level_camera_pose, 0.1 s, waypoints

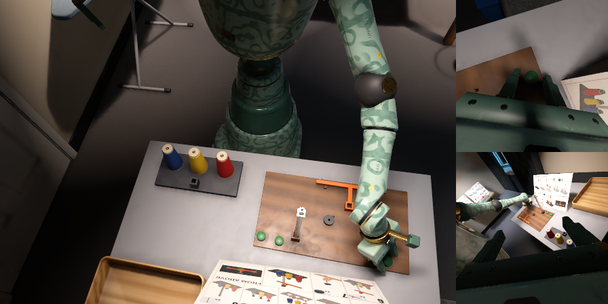R -299 504 670, 65 40 -64, -75 23 -62, 110. L 323 992 198, 37 86 -34, -70 2 -72, 45. Base. Camera 1020, -9 87 48, 99 10 0
R425626417565540436425523438110 L581748300537586466430502428045 B500500500

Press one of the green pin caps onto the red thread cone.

R425626418565540435425523438110 L581748300537586466430502428005
